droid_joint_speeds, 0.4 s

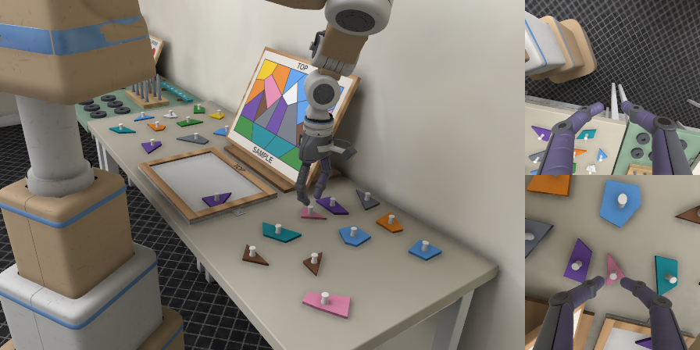R joints 61 71 -99 102 -55 -16 -49, 259 -453 49, -1 1 -100, -97 26 1, 22, tips 0 -20 146, 0 19 146. L joints 105 70 -124 124 -70 -7 36, 270 410 171, 0 0 -100, 26 97 0, 25, tips 0 21 146, 0 -21 146. Torso joints 639. Base. Camera -551 -731 528, 80 39 -45, 45 -89 2

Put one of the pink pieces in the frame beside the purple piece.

[-0.07, -0.05, -0.02, -0.10, 0.10, 0.00, -0.06, 0.82, 0.000, 0.000, 0.000, 0.000, 0.000, 0.000, 0.00, 0.00, 0.00, 0.00, 0.00, 0.00, 0.00, 0.80, 0.000, 0.000, 0.000, 0.000, 0.000, 0.000, 0.000, 0.000, 0.000, 0.000]
